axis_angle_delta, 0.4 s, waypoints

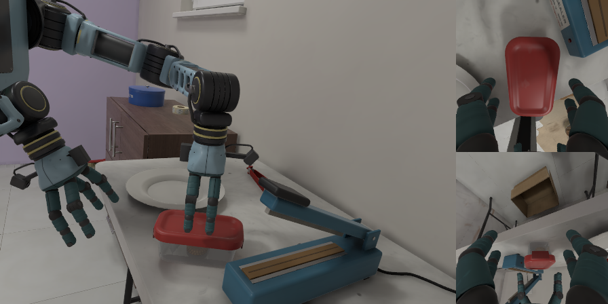R 353 33 76, 53 15 -83, -28 96 0, 105, tips 19 -61 131, 19 61 131, -19 61 132, -19 -61 131. L 534 107 105, 1 1 -100, 27 -96 0, 112, tips 19 64 131, 19 -64 131, -19 -64 132, -19 64 131. Camera 682 -400 387, -21 93 -30, 96 26 14

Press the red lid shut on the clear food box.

right position: 0.0 0.0 0.0; gripper: 10.6; thumb: 0.0 -0.1 0.0; index: 0.0 0.0 0.0; middle: 0.0 0.0 0.0; ring: 0.0 0.0 0.0
left position: 0.1 0.1 0.1; rotation: -0.44 0.88 0.16 0.4; gripper: 10.8; thumb: 0.0 -0.9 0.4; index: 0.0 0.4 0.2; middle: 0.0 0.3 0.1; ring: 0.0 -0.4 0.2
